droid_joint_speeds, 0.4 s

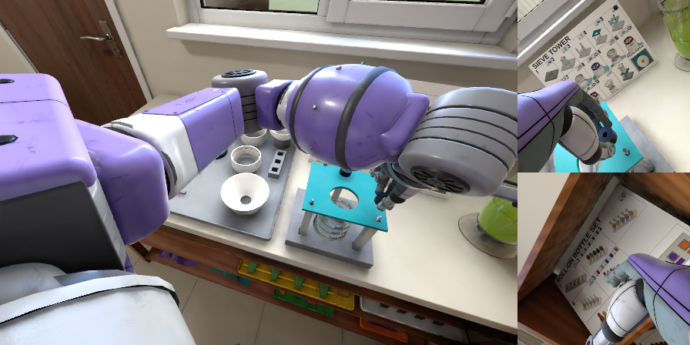R joints -38 15 5 130 66 41 43, 264 -315 94, 98 21 0, 21 -98 0, 96, tips 15 -12 123, 21 106 124, 4 106 125, -13 107 122. L joints 106 33 -74 126 48 -116 101, 471 84 196, 1 1 -100, -92 -39 -1, 19, tips 14 -30 124, 23 -64 125, 6 -63 125, -10 -43 56. Torso joints 398. Base. Head 50 46. Camera 149 61 499, 45 53 -72, 76 -65 0

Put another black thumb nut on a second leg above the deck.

[0.00, 0.00, 0.00, 0.00, 0.00, 0.00, 0.00, 0.00, 0.000, 0.000, 0.000, 0.000, 0.000, 0.000, 0.000, 0.000, 0.000, 0.000, 0.000, 0.000, 0.10, -0.08, -0.18, -0.02, 0.05, 0.02, 0.22, 0.96, 0.000, 0.000, 0.000, 0.000, 0.000, 0.000, 0.000, 0.000, 0.000, 0.000, 0.000, 0.000, 0.001, 0.000, 0.000, 0.000, 0.00, 0.00]
